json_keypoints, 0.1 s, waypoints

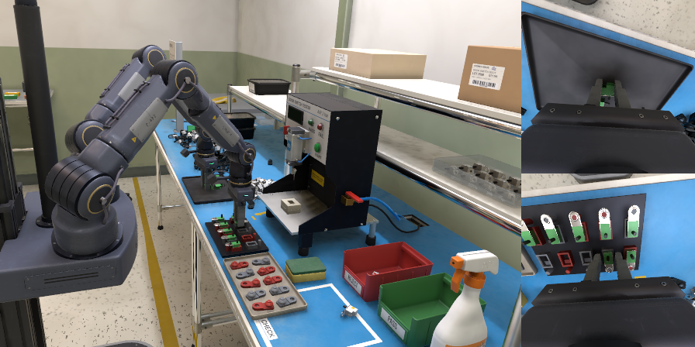R 490 16 37, 0 0 -100, -2 100 0, 26. L 461 375 20, 0 0 -100, -20 98 0, 21. Base. Camera 139 -1120 622, 32 88 -34, 94 -33 5
{"right": {"points": [489.8, 16.2, 157.2, 489.9, -7.3, 37.3, 489.1, 38.7, 37.1]}, "left": {"points": [460.0, 375.3, 140.0, 456.5, 395.7, 20.0, 464.6, 355.1, 20.0]}, "base": [0.0, 0.0, 0.000]}

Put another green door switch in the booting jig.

{"right": {"points": [489.7, 16.3, 176.4, 490.0, -7.0, 56.5, 489.2, 39.0, 56.4]}, "left": {"points": [459.8, 374.3, 152.8, 458.3, 384.2, 32.8, 462.3, 364.6, 32.8]}}
